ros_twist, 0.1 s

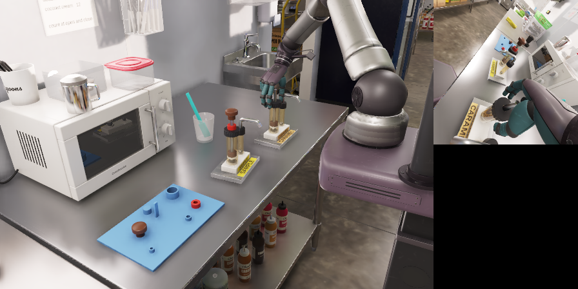R 447 -333 164, 0 0 -100, 28 96 0, 61, tips 15 9 125, 24 85 126, 6 85 125, -10 40 66, -21 39 60. Base. Camera -24 889 660, 45 -76 -46, -87 -50 -3

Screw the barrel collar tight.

twist: {linear: {x: 0.000, y: 0.000, z: 0.000}, angular: {x: 0.00, y: 0.00, z: 0.00}}
gripper: {position: 0.053}
thumb: {thumb_x: 0.000, thumb_y: 0.011, thumb_z: 0.000}
index: {index_x: 0.000, index_y: -0.012, index_z: 0.000}
middle: {middle_x: -0.004, middle_y: -0.016, middle_z: -0.004}
ring: {ring_x: 0.000, ring_y: 0.000, ring_z: 0.000}
little: {little_x: 0.000, little_y: 0.000, little_z: 0.000}
cmd_vel: {linear: {x: 0.000, y: 0.000}, angular: {z: 0.00}}
